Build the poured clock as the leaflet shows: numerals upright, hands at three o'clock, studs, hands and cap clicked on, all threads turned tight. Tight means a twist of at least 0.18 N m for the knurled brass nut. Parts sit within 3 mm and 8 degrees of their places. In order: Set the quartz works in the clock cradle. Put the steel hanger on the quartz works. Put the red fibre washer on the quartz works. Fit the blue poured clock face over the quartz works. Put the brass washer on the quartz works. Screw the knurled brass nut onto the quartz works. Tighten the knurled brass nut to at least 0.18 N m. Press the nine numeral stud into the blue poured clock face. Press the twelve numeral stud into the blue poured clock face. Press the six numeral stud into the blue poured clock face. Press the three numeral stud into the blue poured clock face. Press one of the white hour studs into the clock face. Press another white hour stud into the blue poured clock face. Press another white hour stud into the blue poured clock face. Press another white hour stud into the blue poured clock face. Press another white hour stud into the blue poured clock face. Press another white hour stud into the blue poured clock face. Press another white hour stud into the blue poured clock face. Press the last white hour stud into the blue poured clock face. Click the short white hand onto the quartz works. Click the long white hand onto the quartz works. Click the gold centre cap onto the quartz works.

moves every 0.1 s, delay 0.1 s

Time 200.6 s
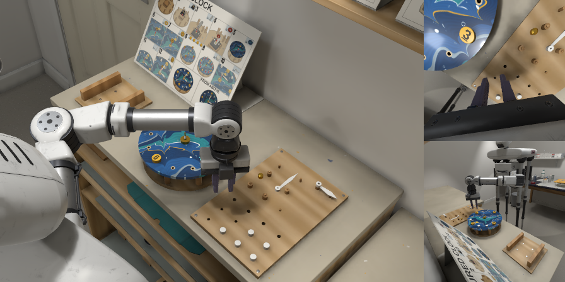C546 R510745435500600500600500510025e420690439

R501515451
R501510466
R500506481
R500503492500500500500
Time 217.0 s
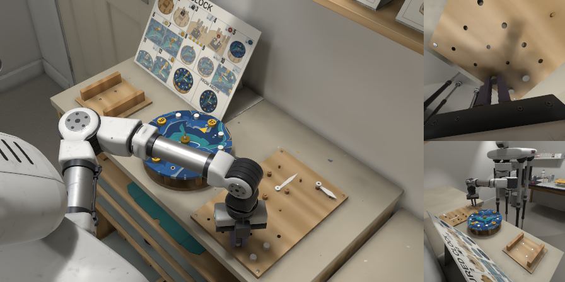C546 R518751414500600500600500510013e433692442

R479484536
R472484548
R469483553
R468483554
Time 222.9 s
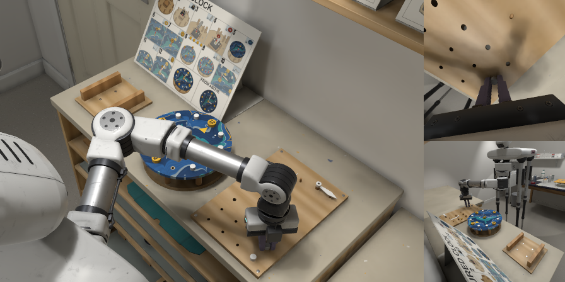C546 R536755413500600501600500510013e451692443

R500499500
R500490500
R497482502
R485482513
R471486526e463499500
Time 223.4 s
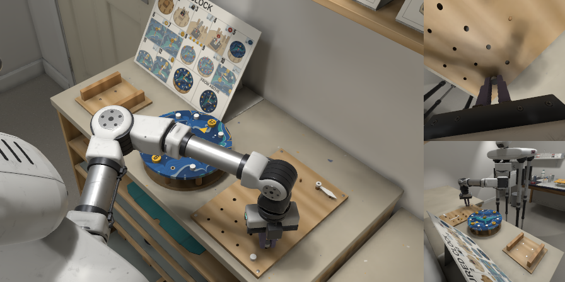C546 R535750413500600501600500510013e448690442

R462487534e454501498
R459486537e450502496
R457485539e451498492
R457486539
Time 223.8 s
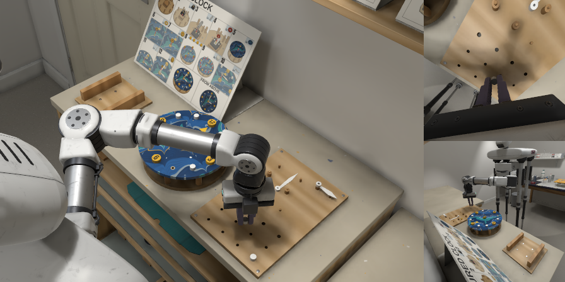C546 R518744428500600500600500510013e427690441

R457486539
R457486538
R456488539
R456489539
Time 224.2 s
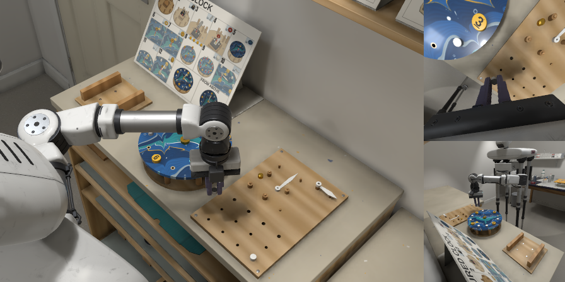C546 R500738444500600500600500510013e409690435

R456492539
R456495539
R456498540
R456500540
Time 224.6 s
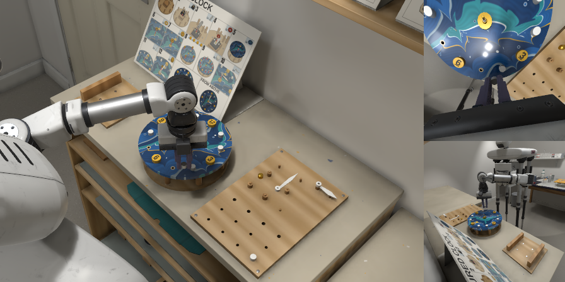C546 R481735461500600500600500510013e397692429

R458503537
R463504533
R473505524
R483505515
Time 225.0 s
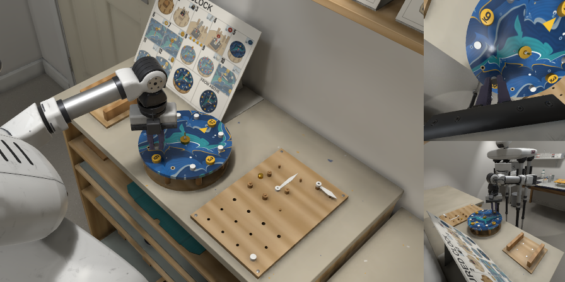C546 R464736476500600499600500510013e391694426

R493503507
hold
hold
hold
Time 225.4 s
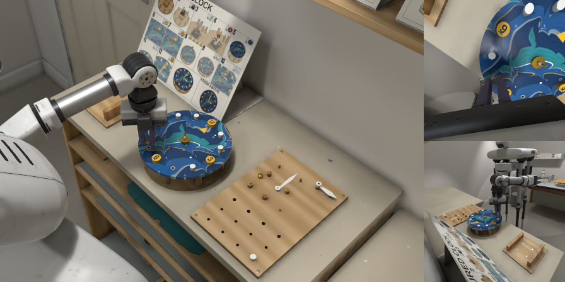C546 R461737479500600500600500510013e391694425

R500504499499500501500
R501508499
R501510499
R500510499
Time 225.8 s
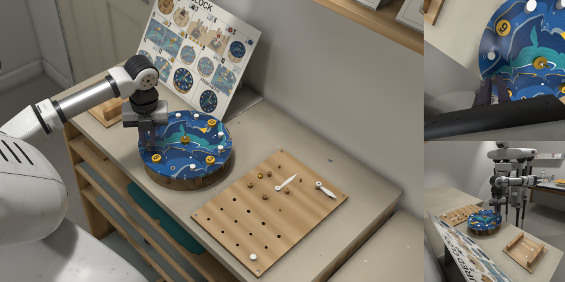C546 R462740479499600499600501510013e391695426

R500510500
R500510500
R500509500
hold
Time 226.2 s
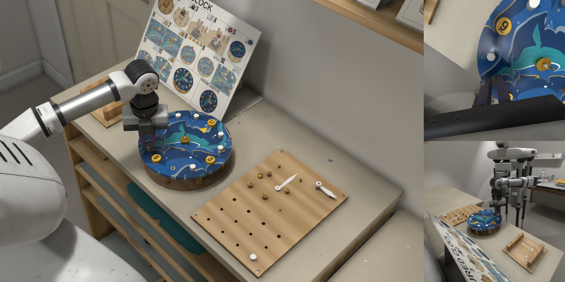C546 R461742479499600500600501510013e391696426

R500503500
R500498500
hold
R500497500
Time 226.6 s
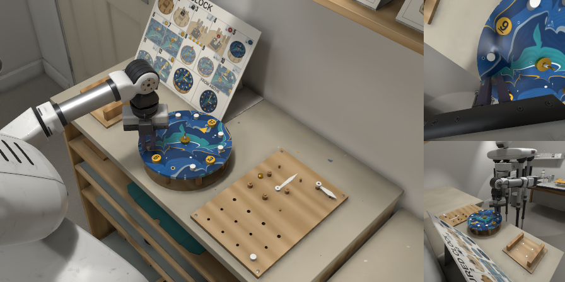C546 R461741479499600499600501510013e391696426

hold
hold
hold
R500499500500500500512
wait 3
